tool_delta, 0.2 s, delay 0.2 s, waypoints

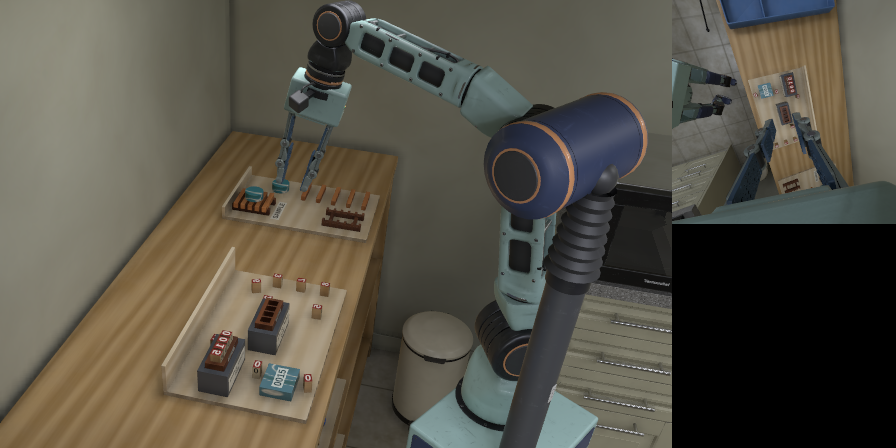R -31 599 1114, -21 98 1, -96 -21 16, 33. Camera 1091, 4 53 85, 100 -7 0

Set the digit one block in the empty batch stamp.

R454540609506499510500
